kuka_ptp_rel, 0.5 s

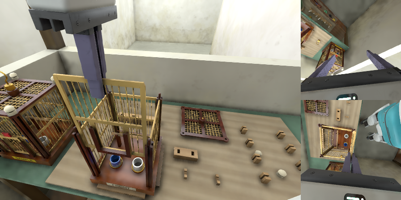R joints 141 17 -109 86 138 -90 8, 404 -43 437, 4 5 -100, -81 59 0, 4. L joints 142 82 -89 129 101 -114 65, 340 383 430, 47 18 -87, -35 94 0, 128. Torso joints 405. Base. Head -25 37. Camera 149 -37 589, 72 -34 -60, -42 -91 0

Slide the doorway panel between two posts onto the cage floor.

R: PTP_REL {A1 -5.43, A2 1.69, A3 -4.86, A4 12.28, A5 -6.40, A6 13.28, A7 4.65}
R: GRIP(5.3)
L: PTP_REL {A1 -0.02, A2 0.07, A3 -0.01, A4 0.09, A5 -0.02, A6 0.03, A7 0.02}
